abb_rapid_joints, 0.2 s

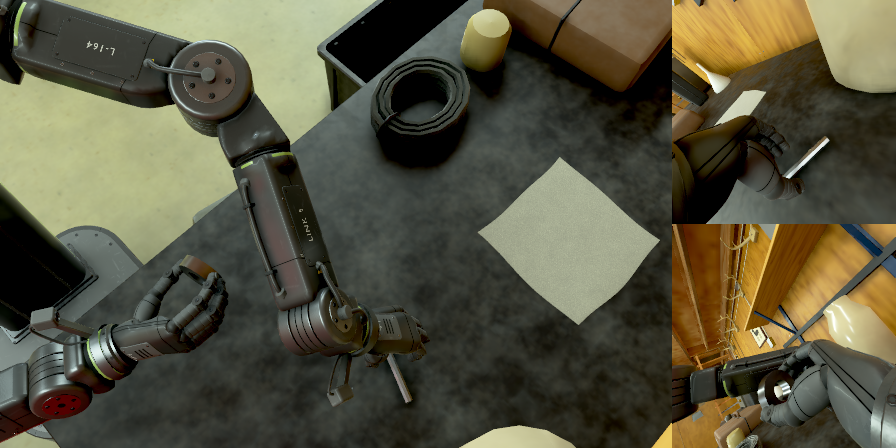R joints 45 8 -68 90 -154 -5 -91, 457 230 207, -26 97 0, 88 23 42, 44, tips 14 8 105, 18 65 105, 3 66 106, -11 60 102, -23 61 91. L joints 82 39 -102 63 53 -69 100, 664 363 31, 7 -4 -100, -50 -86 0, 39, tips 13 -13 105, 18 -65 105, 3 -65 106, -10 -65 102, -23 -65 92. Torso joints 738. Camera 748 170 919, -29 28 -91, 70 72 0
T_ROB_R: MoveAbsJ [45.0,7.8,-68.1,89.8,-154.5,-5.3,-91.2], vmax, fine, tool0;
T_ROB_R: g_MoveTo 44.5;
T_ROB_R: Set_thumb [13.5,8.3,104.6];
T_ROB_R: Set_index [17.5,65.0,105.3];
T_ROB_R: Set_middle [3.4,65.8,105.6];
T_ROB_R: Set_ring [-10.6,59.7,102.2];
T_ROB_R: Set_little [-23.1,60.5,91.4];
T_ROB_L: MoveAbsJ [82.1,38.9,-101.7,63.1,52.5,-68.7,99.5], vmax, fine, tool0;
T_ROB_L: g_MoveTo 39.2;
T_ROB_L: Set_thumb [12.7,-13.1,104.7];
T_ROB_L: Set_index [17.6,-64.6,105.3];
T_ROB_L: Set_middle [3.1,-65.1,105.6];
T_ROB_L: Set_ring [-10.4,-64.6,102.1];
T_ROB_L: Set_little [-23.0,-64.8,92.1];
Set_torso [737.6];

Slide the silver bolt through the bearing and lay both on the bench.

T_ROB_R: g_MoveTo 29.6;
T_ROB_R: Set_thumb [15.5,44.2,95.7];
T_ROB_R: Set_index [16.6,48.1,101.4];
T_ROB_R: Set_middle [4.3,52.8,101.6];
T_ROB_R: Set_ring [-9.7,55.6,101.2];
T_ROB_R: Set_little [-23.0,60.4,91.4];
T_ROB_L: MoveAbsJ [80.6,38.2,-101.7,61.8,51.8,-67.4,100.2], vmax, fine, tool0;
T_ROB_L: g_MoveTo 25.6;
T_ROB_L: Set_thumb [13.3,-19.0,103.6];
T_ROB_L: Set_index [17.6,-60.5,104.9];
T_ROB_L: Set_middle [3.1,-62.3,105.1];
T_ROB_L: Set_ring [-10.4,-63.6,102.1];
T_ROB_L: Set_little [-23.1,-65.7,91.7];
